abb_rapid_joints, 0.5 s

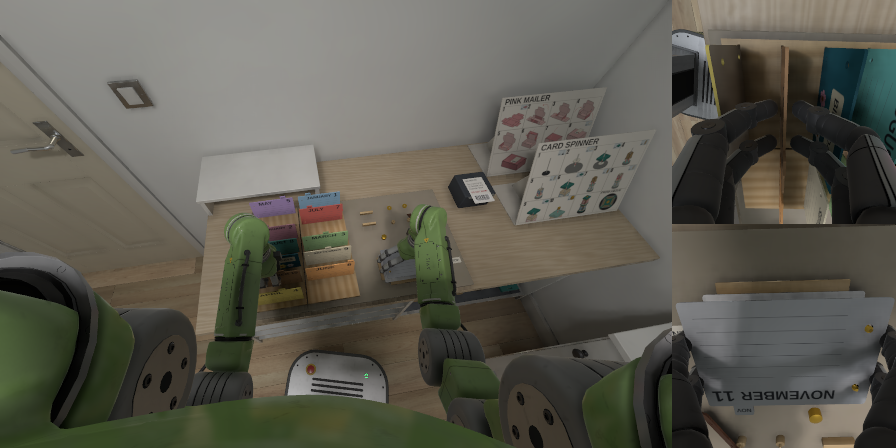R joints -1 -10 38 65 142 115 38, 465 -187 40, -1 0 -100, -26 97 1, 126, tips 18 -80 142, 18 84 140, -18 84 140, -18 -81 142. L joints 6 -43 61 83 44 -125 -127, 355 223 107, 0 0 -100, 97 25 0, 12, tips 18 14 146, 18 -13 147, -18 -14 146, -18 14 146. Torso joints 804. Base. Camera 100 7 855, 51 5 -86, 10 -99 0
T_ROB_R: MoveAbsJ [-1.4,-10.3,37.9,65.4,142.1,114.9,38.5], vmax, fine, tool0;
T_ROB_R: g_MoveTo 126.1;
T_ROB_R: Set_thumb [18.4,-79.9,142.4];
T_ROB_R: Set_index [18.4,83.6,140.1];
T_ROB_R: Set_middle [-18.4,83.6,140.1];
T_ROB_R: Set_ring [-18.4,-80.7,141.8];
T_ROB_L: MoveAbsJ [5.6,-43.5,60.6,83.5,44.4,-125.5,-126.7], vmax, fine, tool0;
T_ROB_L: g_MoveTo 11.6;
T_ROB_L: Set_thumb [18.4,14.2,146.3];
T_ROB_L: Set_index [18.4,-13.4,146.6];
T_ROB_L: Set_middle [-18.4,-14.1,146.5];
T_ROB_L: Set_ring [-18.4,14.4,146.5];
Set_torso [803.6];
Set_base [0.0,0.0,0.0];

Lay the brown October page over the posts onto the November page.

T_ROB_R: MoveAbsJ [-1.5,-9.1,35.7,64.3,143.7,111.8,40.2], vmax, fine, tool0;
T_ROB_R: Set_thumb [18.4,-80.2,141.3];
T_ROB_R: Set_index [18.4,84.0,140.3];
T_ROB_R: Set_middle [-18.4,84.0,140.2];
T_ROB_R: Set_ring [-18.4,-81.2,140.8];
T_ROB_L: MoveAbsJ [5.6,-42.7,59.1,83.2,43.1,-123.4,-127.9], vmax, fine, tool0;
T_ROB_L: g_MoveTo 0.5;
T_ROB_L: Set_thumb [18.4,6.3,146.3];
T_ROB_L: Set_index [18.4,-4.2,146.7];
T_ROB_L: Set_middle [-18.4,-4.7,146.5];
T_ROB_L: Set_ring [-18.4,5.0,146.6];
Set_base [0.1,0.2,0.0];
